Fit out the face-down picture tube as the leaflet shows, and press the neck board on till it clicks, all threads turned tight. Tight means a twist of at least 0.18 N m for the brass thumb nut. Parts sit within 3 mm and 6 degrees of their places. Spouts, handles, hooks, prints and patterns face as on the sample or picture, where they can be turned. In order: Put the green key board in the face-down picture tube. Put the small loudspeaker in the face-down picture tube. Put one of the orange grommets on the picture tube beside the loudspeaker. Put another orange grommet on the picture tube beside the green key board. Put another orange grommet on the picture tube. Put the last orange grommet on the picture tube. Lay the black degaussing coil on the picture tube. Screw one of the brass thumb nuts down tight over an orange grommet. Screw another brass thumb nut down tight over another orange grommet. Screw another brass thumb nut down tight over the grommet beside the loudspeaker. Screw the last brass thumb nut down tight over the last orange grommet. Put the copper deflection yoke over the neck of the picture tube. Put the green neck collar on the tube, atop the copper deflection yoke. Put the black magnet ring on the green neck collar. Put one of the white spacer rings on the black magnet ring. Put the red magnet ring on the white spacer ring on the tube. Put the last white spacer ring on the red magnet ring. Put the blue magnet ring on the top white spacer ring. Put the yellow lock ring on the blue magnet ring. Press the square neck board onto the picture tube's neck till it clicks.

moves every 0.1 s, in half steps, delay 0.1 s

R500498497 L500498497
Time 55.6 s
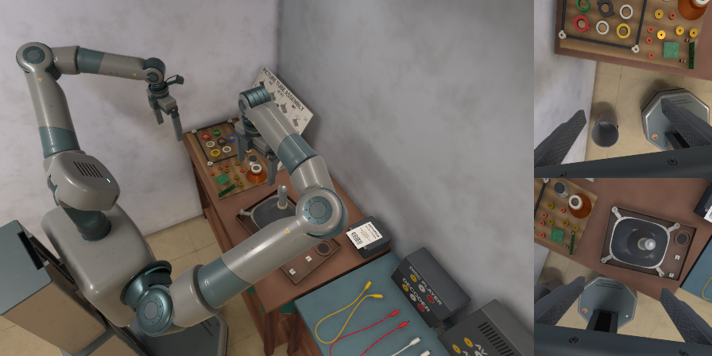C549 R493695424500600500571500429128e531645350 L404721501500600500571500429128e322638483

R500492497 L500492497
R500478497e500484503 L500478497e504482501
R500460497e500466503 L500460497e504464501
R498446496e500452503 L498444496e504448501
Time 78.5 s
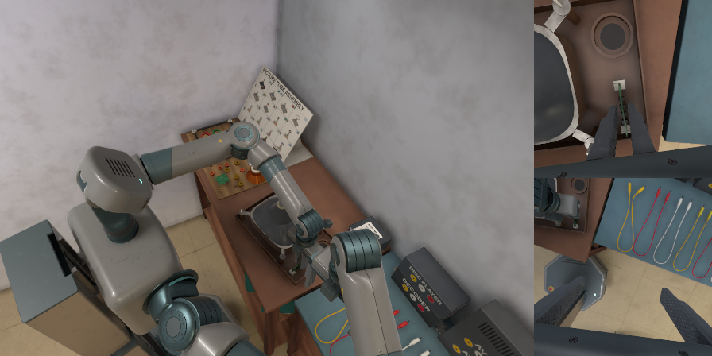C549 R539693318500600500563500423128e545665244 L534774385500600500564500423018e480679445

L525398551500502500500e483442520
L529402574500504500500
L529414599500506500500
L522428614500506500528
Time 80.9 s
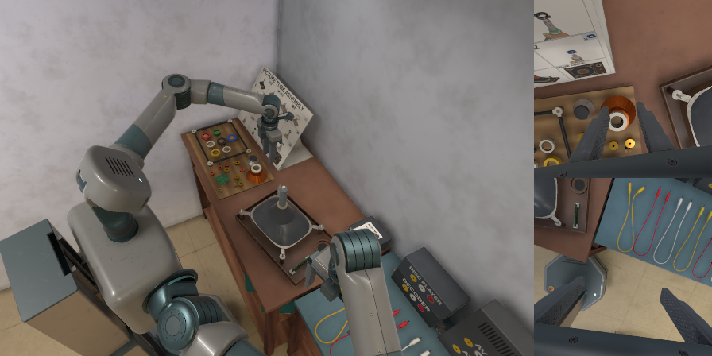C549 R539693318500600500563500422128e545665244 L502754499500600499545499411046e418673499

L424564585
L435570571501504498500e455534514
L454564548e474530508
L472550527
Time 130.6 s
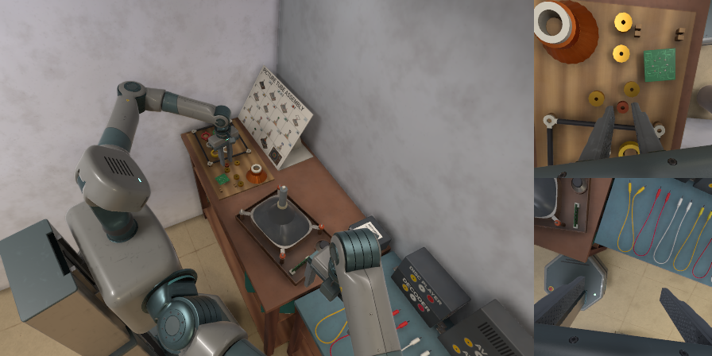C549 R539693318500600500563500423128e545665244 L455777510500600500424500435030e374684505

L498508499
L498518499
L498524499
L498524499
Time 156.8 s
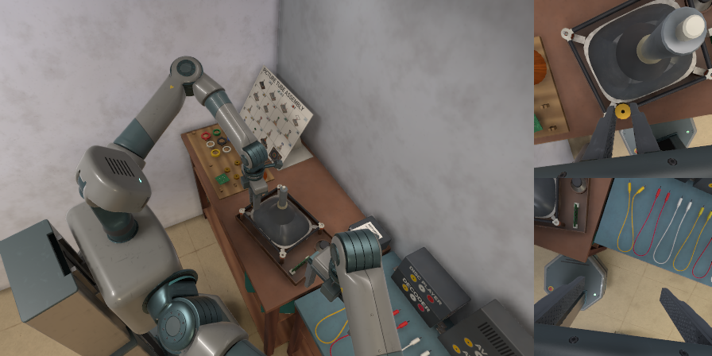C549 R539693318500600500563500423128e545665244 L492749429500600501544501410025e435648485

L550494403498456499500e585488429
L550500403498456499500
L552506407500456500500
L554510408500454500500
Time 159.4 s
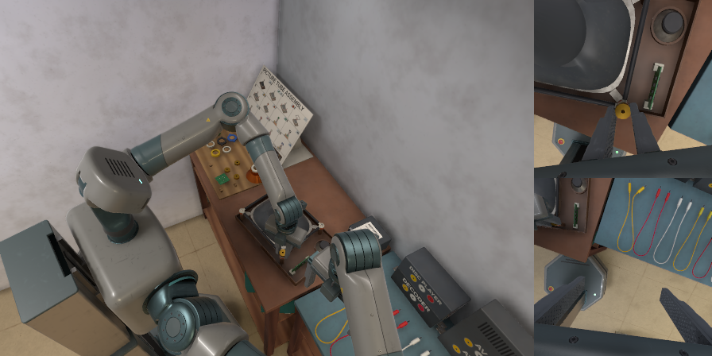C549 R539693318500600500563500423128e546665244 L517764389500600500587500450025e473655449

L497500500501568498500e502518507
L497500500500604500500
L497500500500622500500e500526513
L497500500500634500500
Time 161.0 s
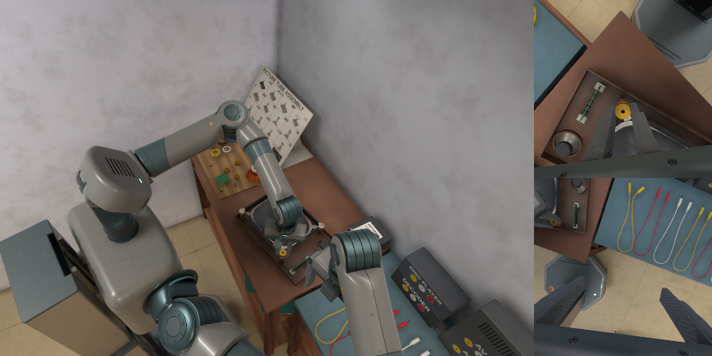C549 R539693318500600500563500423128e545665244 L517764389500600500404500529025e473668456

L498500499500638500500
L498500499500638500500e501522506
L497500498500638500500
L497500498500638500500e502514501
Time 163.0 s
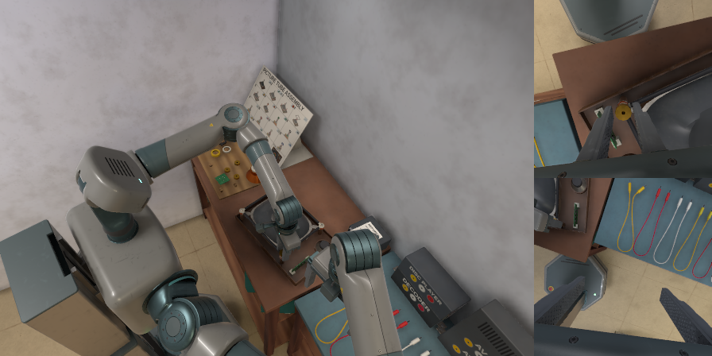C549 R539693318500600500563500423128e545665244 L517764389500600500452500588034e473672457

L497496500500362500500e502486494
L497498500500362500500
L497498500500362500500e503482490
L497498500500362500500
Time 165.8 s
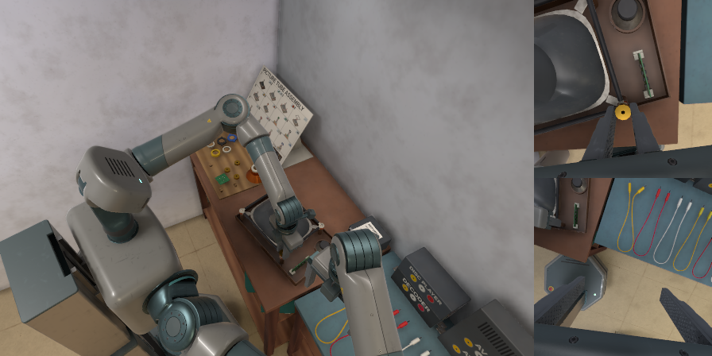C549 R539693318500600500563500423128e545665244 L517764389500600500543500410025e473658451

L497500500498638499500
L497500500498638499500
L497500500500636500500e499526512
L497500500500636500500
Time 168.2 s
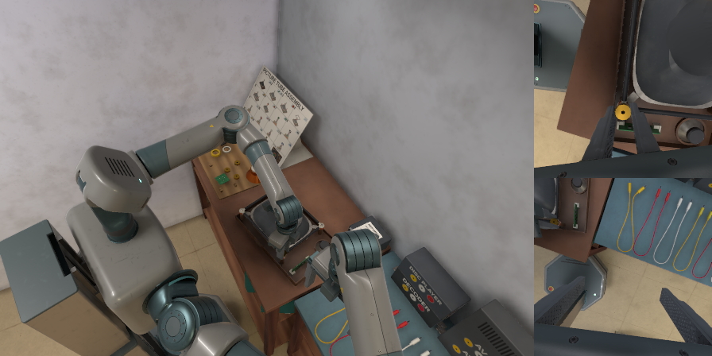C549 R539693318500600500563500423128e545665244 L517764389500600500558500581025e472674458

L497500500500418500509
L497500500500382500500
L498498499500370500500
L497498500500364500500e502492497
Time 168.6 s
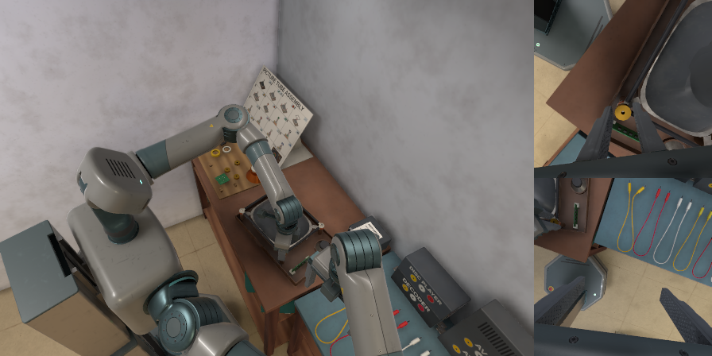C549 R539693318500600500563500422128e546665244 L517764389499600500503500600034e472673458

L497498500500364500500
L497496500501362498500e503484492
L497498500500362500500
L498498499500362500500e503488492
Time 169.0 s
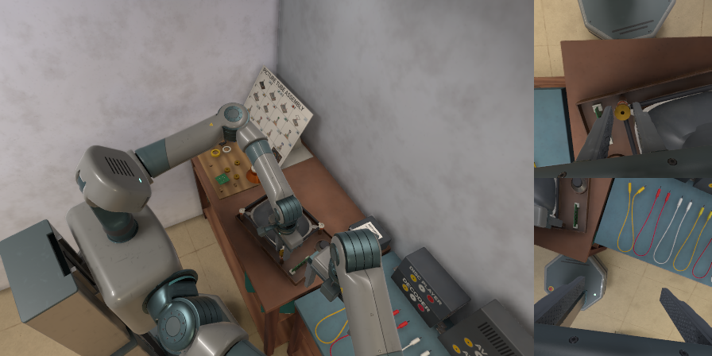C549 R539693318500600500563500423128e545665244 L517764389500600500429500570034e472671457

L497498500500362500500
L497498500502362501500e505482486
L497498500500362500500
L498498499500362500500
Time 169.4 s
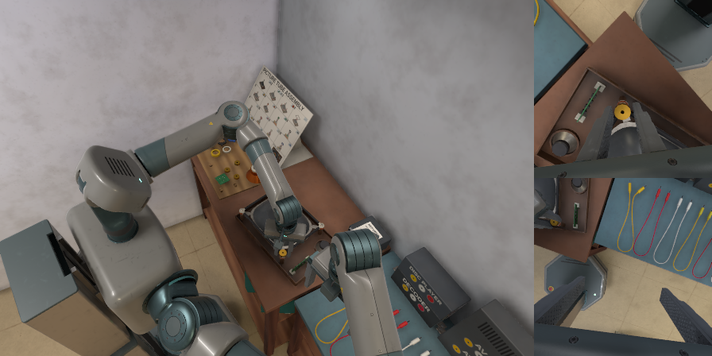C549 R539693318500600500563500423128e545665244 L517764389500600500400500504034e473669456

L497498500500362500500e502488494
L497498500500362500500
L497498500500362500500e504482488
L497498500500362500500
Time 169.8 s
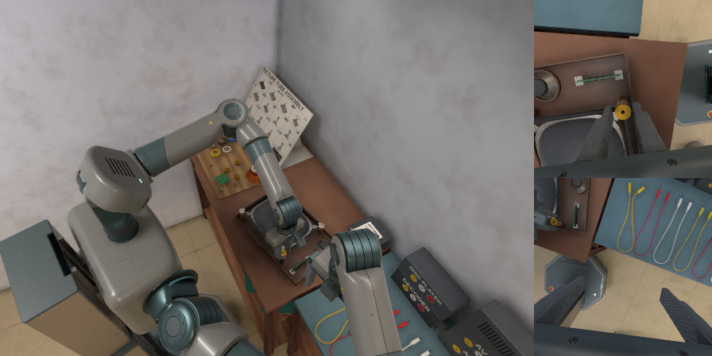C549 R539693318500600500563500423128e546665244 L517764389500600500430500429034e473666455

L497498500500362500500e502478487
L497498500500362500500
L497498500500362500500e504478485
L497498500500362500500
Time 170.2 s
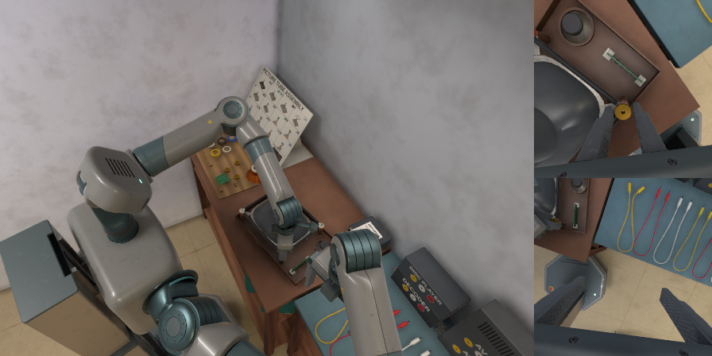C549 R539693318500600500563500423128e546665244 L517764389500600500516500401034e473661453

L498498499500364500500e503474482
L497498500500364500500
L497498500500364500500
L497498500500368500500e502476484
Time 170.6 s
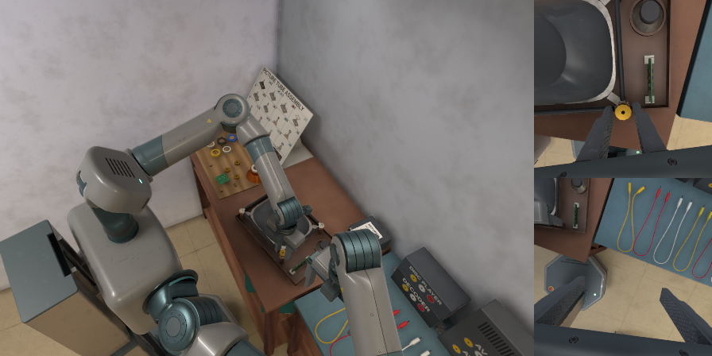C549 R539693318500600500563500423128e546665244 L517764389500600500577501437034e473657450

L497498500500380500500
L497496500500418500500
L497498500500466500485
L497498500500528497500
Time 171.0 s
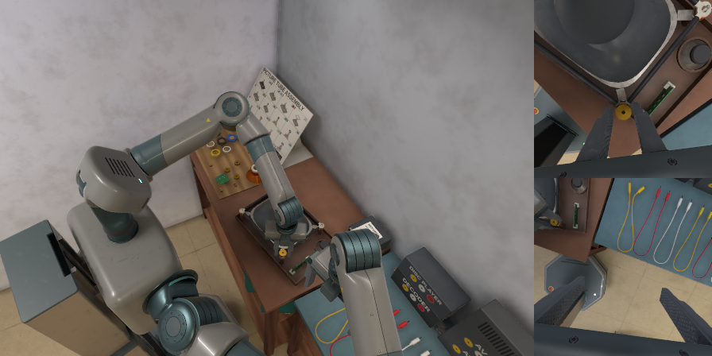C549 R539693318500600500563500423128e546665244 L517764389499600500600501495034e474653448

L497498500498576499500e500518510
L497498500498612499500
L497498500498628499500
L497498500498636499500e500532517
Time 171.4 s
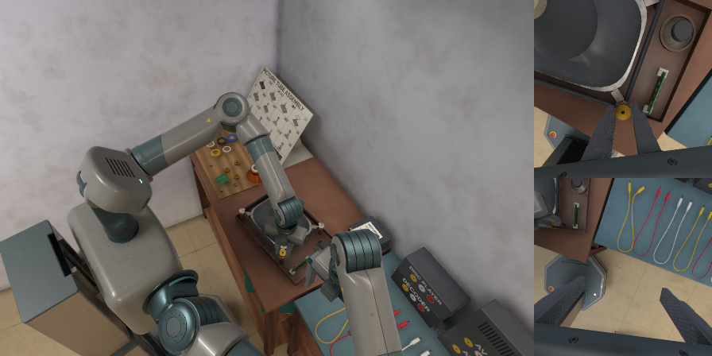C549 R539693318500600500563500423128e546665244 L517764389499600500588501452026e473655449

L497498500498638499490
L497498500498638499500
L497498500498638499500e499530514
L497498500498638499500
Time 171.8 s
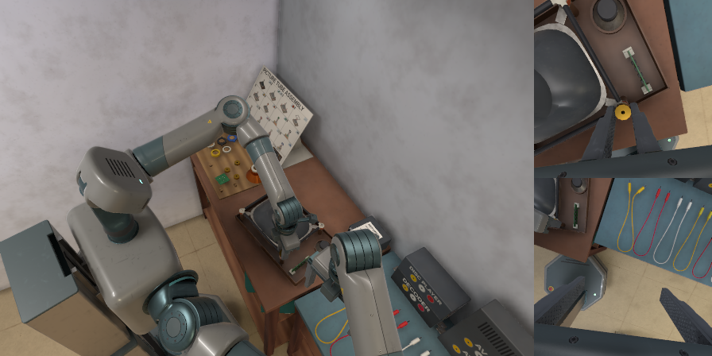C549 R539693318500600500563500423128e546665244 L517764389500600501524501403026e473660452

L497498500498638499500e499524512
L497498500498638499500
L497500500497638500500e499524512
L497500500499638502500
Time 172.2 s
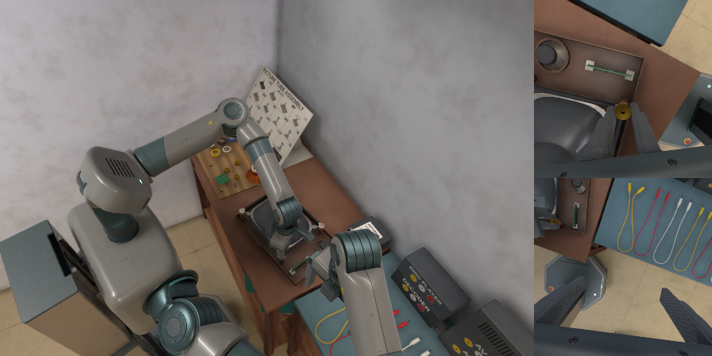C549 R539693318500600500563500423128e546665244 L517764389500600501444501417026e473664454

L497500500499636502500
L497500500499636502500e500522507
L497500500499638502500
L497500500499638502500
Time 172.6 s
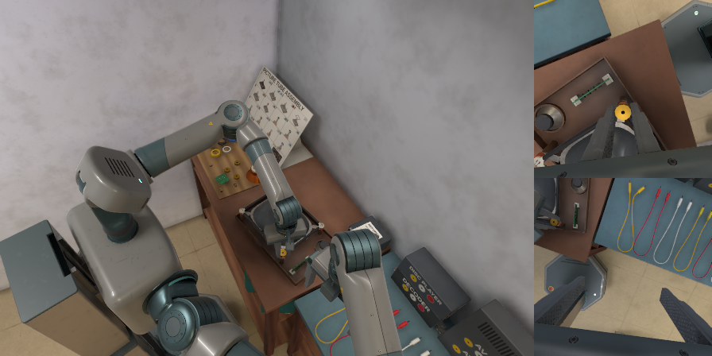C549 R539693318500600500563500423128e545665244 L517764389501600500401501485026e473668456

L497500500499638502500e500516503
L497500500499638502500
L497500500500638500500
L497500500502638501500e503516500
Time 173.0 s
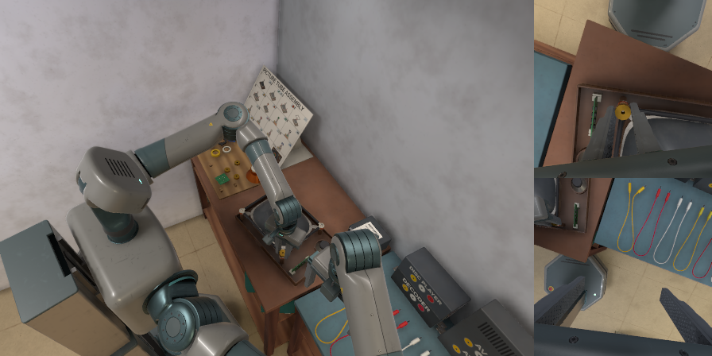C549 R539693318500600500563500423128e546665244 L517764389500600500423501564026e472670457

L497500500502638501500
L497500500502638501500
L497500500502636501500e502514501
L497500500500632500500
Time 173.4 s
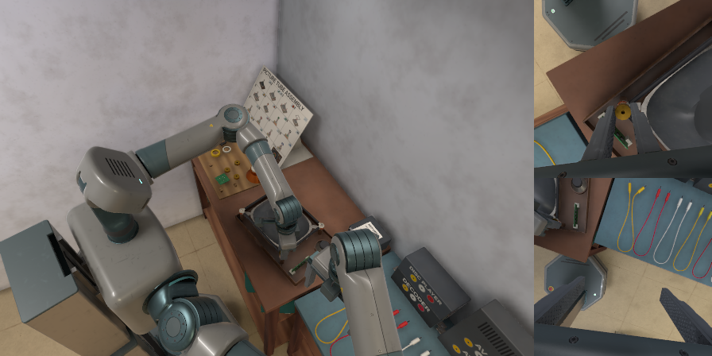C549 R539693318500600500563500423128e546665244 L517764389500600499495501600026e472673458

L497500500500618500500e504504495
L497500500500582500500
hold
hold
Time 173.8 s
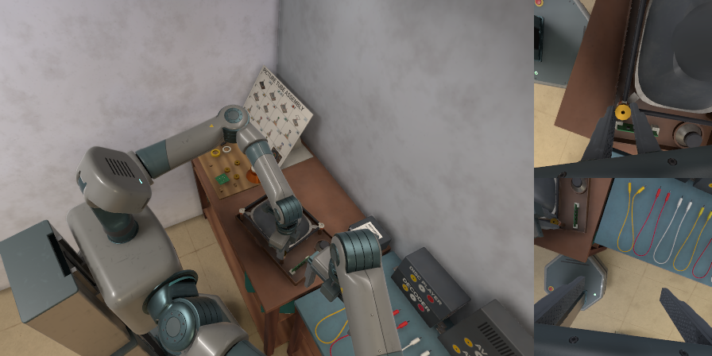C549 R539693318500600500563500423128e546665244 L517764389500600500555501583026e472674458

hold
hold
L497500500500460500510
L497500500500420500508
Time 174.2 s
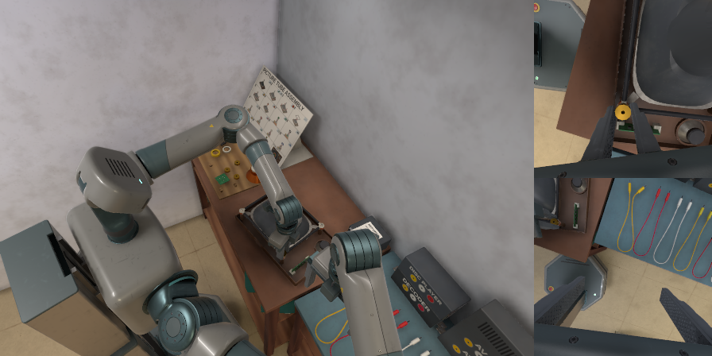C549 R539693318500600500563500422128e546665244 L517764389500600500557501582029e472674458

L497498500500384500500
L497498500500370500500e503488492
L497498500502364501500
L497498500502364501500
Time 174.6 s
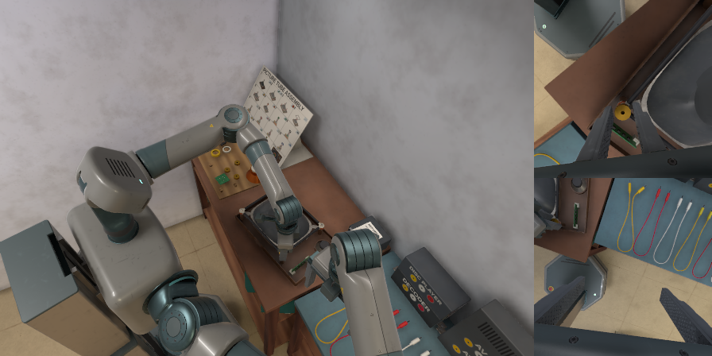C549 R539693318500600500563500423128e546665244 L517765389500600499493501600034e472673458

L498496499500362500500
L498498499501362498500e503488492
L497498500501362498500
L497498500500362500500
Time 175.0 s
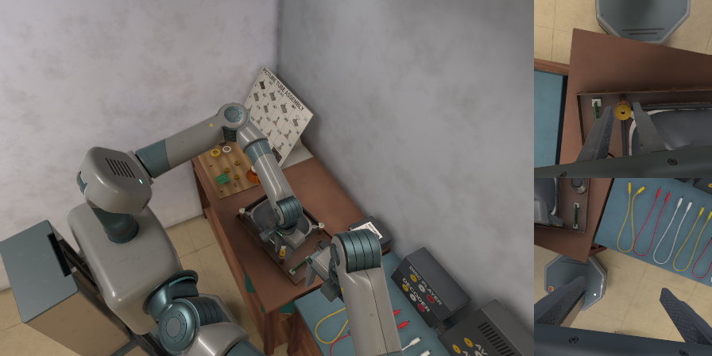C549 R539693318500600500563500423128e546665244 L517765389500600500421500562034e472671457

L497498500500362500500e502486494
L497498500500362500500
L497498500500362500500
L497498500500362500500e502488494
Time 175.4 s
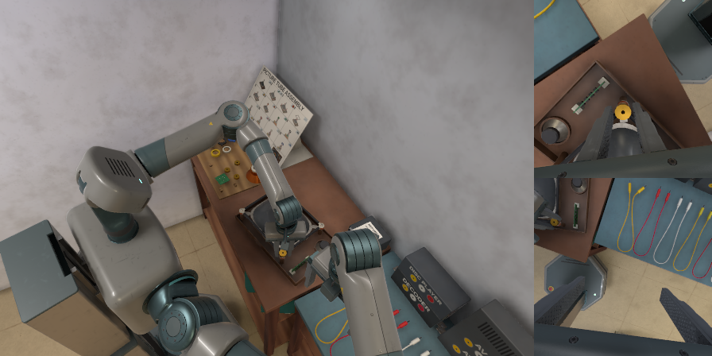C549 R539693318500600500563500423128e546665244 L517765389500600500404500473034e473668456

L497498500500362500500
L498498499500362500500e504482488
L498498499500362500500
L497498500500362500500e502476487
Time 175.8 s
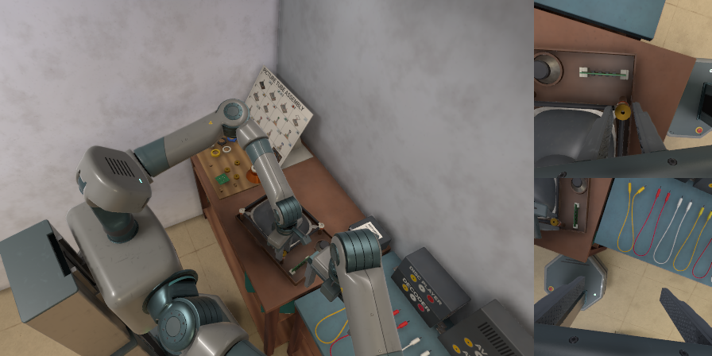C549 R539693318500600500563500423128e545665244 L517765389500600500446500416034e473666455

L497498500500362500500
L497498500500364500500
L497498500500364500500e502480487
L497498500500362500500
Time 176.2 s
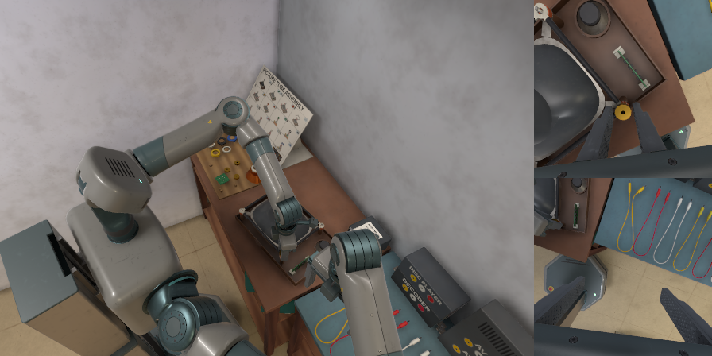C549 R539693318500600500563500423128e546665244 L517765389500600500526500403034e473662453

L497498500500362500500
L497498500500362500500e502474484
L497498500500368500500
L497498500500382500500
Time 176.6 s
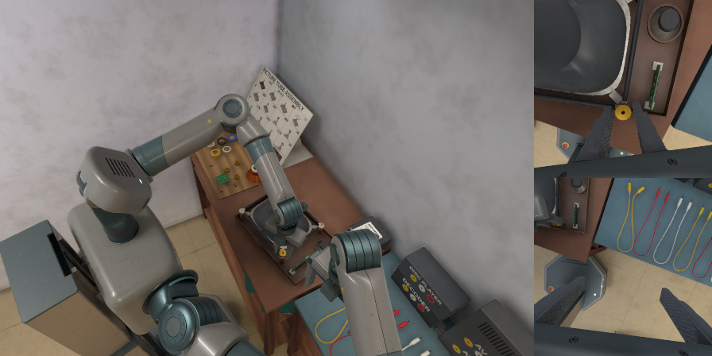C549 R539693318500600500563500423128e546665244 L517765389500600500589501454034e473658450

L497498500500420500500
L497498500498466499485
L497498500498526499500
L497498500500576500500e501516508
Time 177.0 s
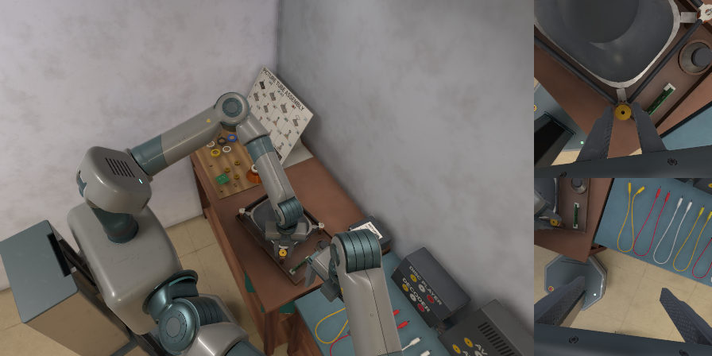C549 R539693318500600500563500423128e546665244 L517765389500600500600500495034e474655449

L497498500501612498500
L498498499501630498500
L497498500500636500500e500530513
L497498500500638500500
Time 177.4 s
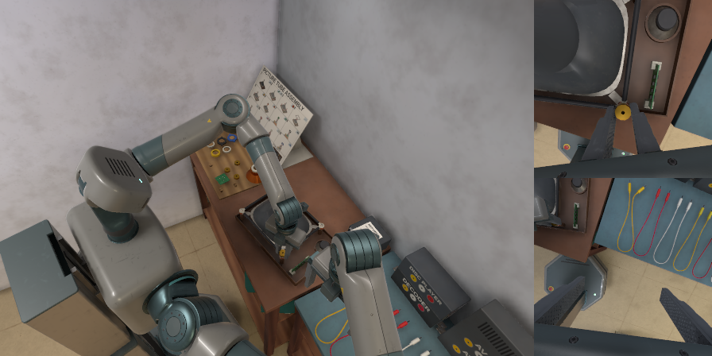C549 R539693318500600500563500423128e545665244 L517765389500600500576500435025e473658451

L497498500500636500500e501524508
L497498500500636500500
L497498500500638500490
L497498500500638500500e500526510
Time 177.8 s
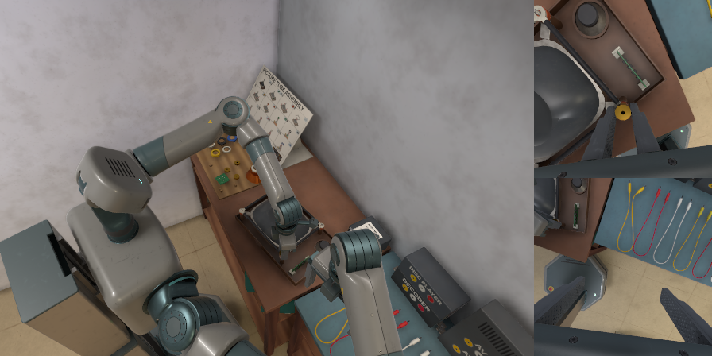C549 R539693318500600500563500423128e546665244 L517765389500600500504500400025e473662453

L497500500500638500500
L497500500500638500500e501520506
L497500500500638500500
L497500500500638500500
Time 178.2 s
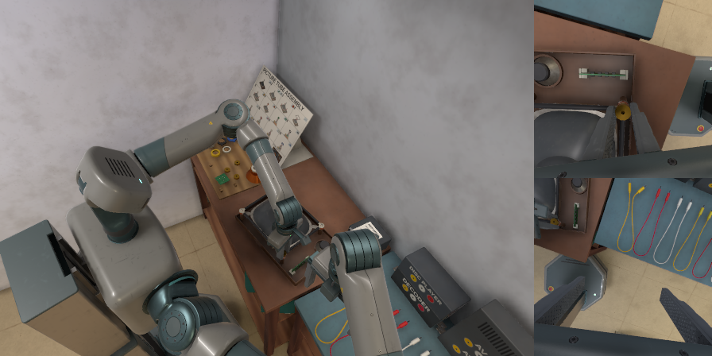C549 R539693318500600500563500423128e546665244 L517765389500600500428500430025e473666455

L497500500500638500500e500520507
L497500500500638500500
L497500500500638500500e500514503
L497500500500638500500
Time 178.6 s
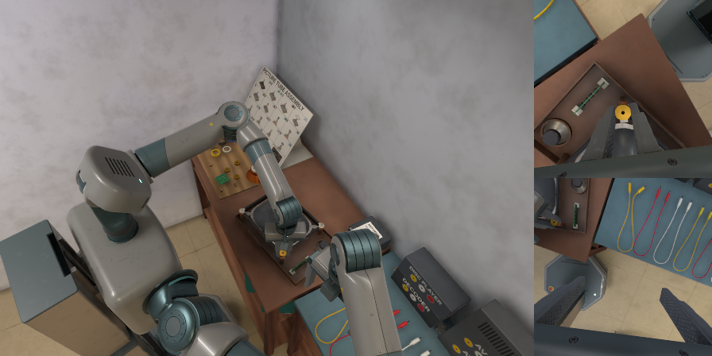C549 R539693318500600500563500423128e545665244 L517765389500600500401500517025e473670456

L497500500500638500500
L497500500500638500500e500514503
L497500500500638500500
L497500500500638500500
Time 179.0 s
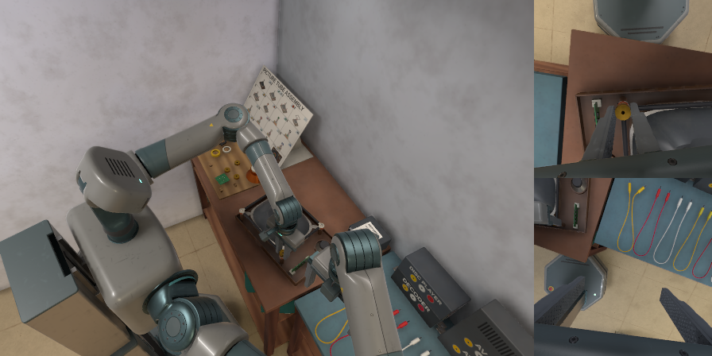C549 R539693318500600500563500423128e546665244 L517765389500600500446500584025e473672457

L497500500500638500500e500514503
L497500500500636500500
L497500500500632500500
L497500500500618500500e502506497
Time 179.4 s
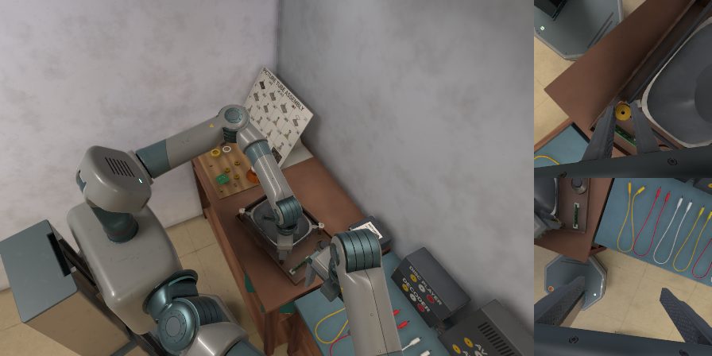C549 R539693318500600500563500423128e545665244 L517765389500600500516500599025e472673458

L497500500500580500500
L497500500500542500500
hold
hold
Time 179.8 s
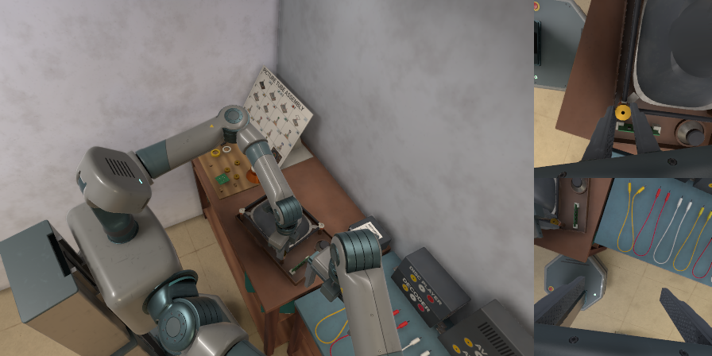C549 R539693318500600500563500422128e546665244 L517765389500600500557500582025e472674458

hold
L497500500500458500510
L497500500500418500509
L497500500500384500500
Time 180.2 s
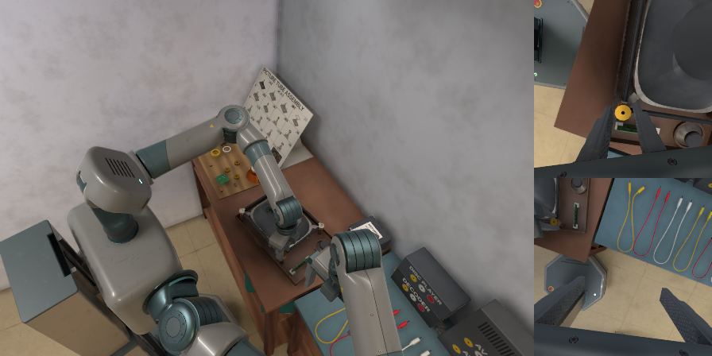C549 R539693318500600500563500423128e546665244 L517765389500600500548500588035e472674458

L498498499500370500500e502494497
L498496499500364500500
L497496500500362500500e502486494
L497498500500362500500
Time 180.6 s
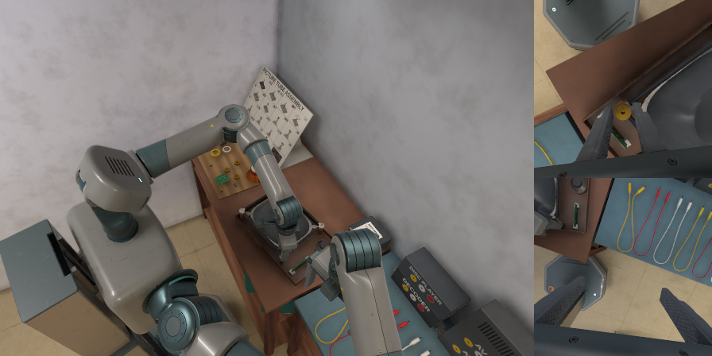C549 R539693318500600500563500423128e545664244 L517765389500600500472500596034e473673458

L497498500500362500500
L497498500500362500500e503488492
L497498500500362500500
L497498500500364500500
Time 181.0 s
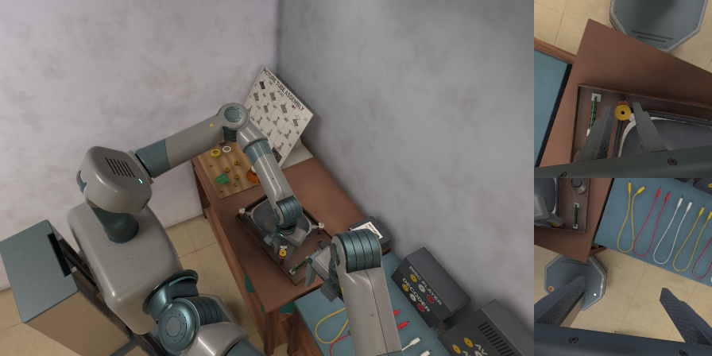C549 R539693318500600500563500423128e546665244 L517765389500600499410500544034e472671457

L498498499500364500500e503488492
L498498499500362500500
L497496500502362501500e504480488
L497498500502362501500
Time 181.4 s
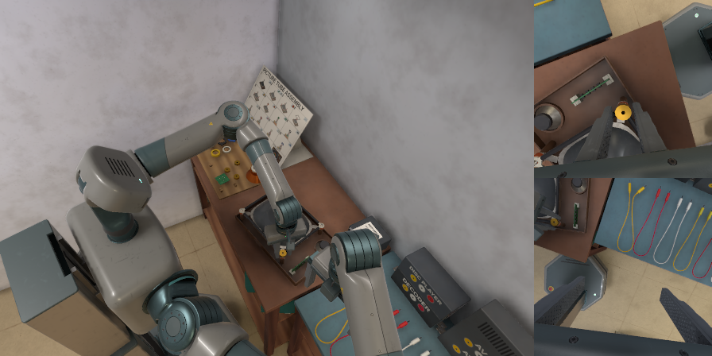C549 R539693318500600500563500423128e545665244 L517765389500600500407500463034e473669456

L497496500500362500500e503482490
L497498500500362500500
L496498502500362500500e502482491
L497498500500362500500
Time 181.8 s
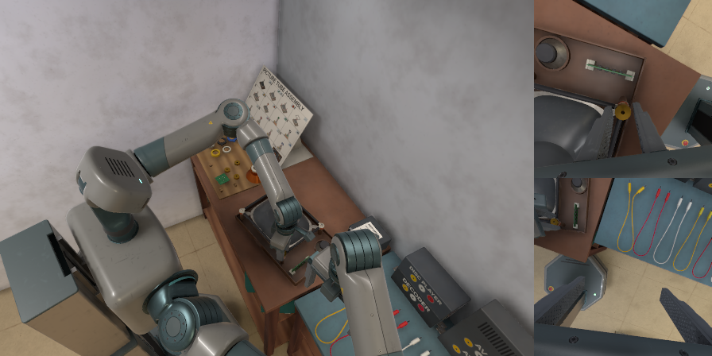C549 R539693318500600500563500422128e545665244 L517765389500600500475500403034e473665454

L498498499500362500500e502478487
L497498500500362500500
L497498500500362500500
L497496500500362500500e504480485
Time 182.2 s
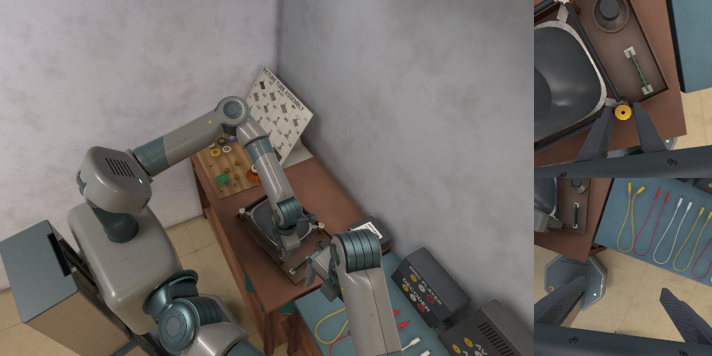C549 R539693318500600500563500423128e546665244 L517765389500600500546500411034e473661453

L497498500500364500500
L497498500500370500500e502474484
L497498500501382498500
L497498500500418500500
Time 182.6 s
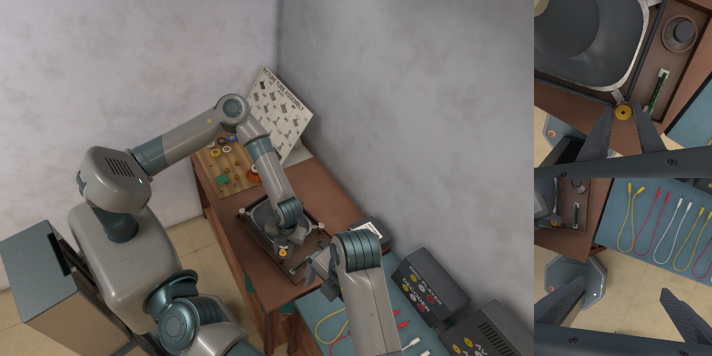C549 R539693318500600500563500423128e546665244 L517765389500600500596500472034e473657450

L498498499500466500485
L497498500500526500500
L497498500500576500500e501518508
L497498500500612500500
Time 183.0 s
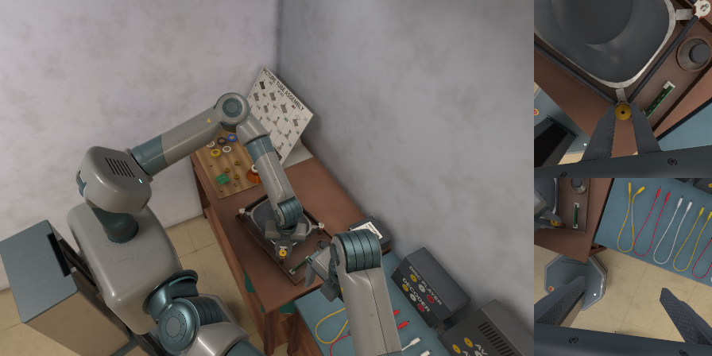C549 R539693318500600500563500423128e546665244 L517765389500600500599500486026e474655449

L497500500498630499500e499526514
L497500500498636499490
L497500500498638499500
L497500500498638499500e499530514
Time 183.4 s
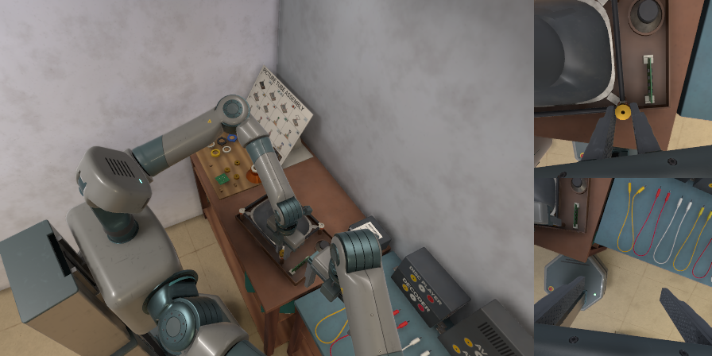C549 R539693318500600500563500422128e546665244 L517765389500600501553500415026e473660452

L497500500500638500500
L497500500500636500500
L497500500500636500500e500526510
L497500500499638502500
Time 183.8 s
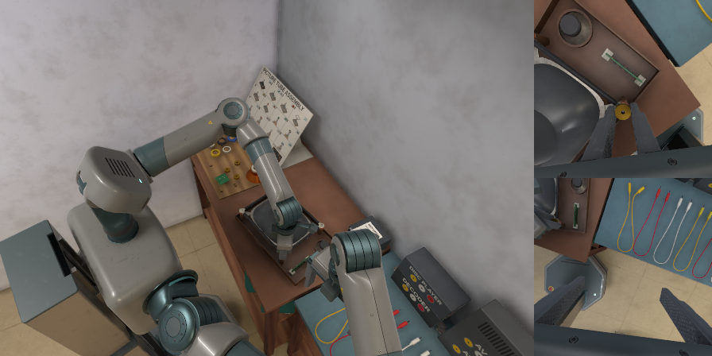C549 R539693318500600500563500423128e546665244 L517765389500600501483501401026e473664454

L497500500499638502500e500520507
L497500500499638502500
L497500500499638502500
L497500500499638502500e501522506
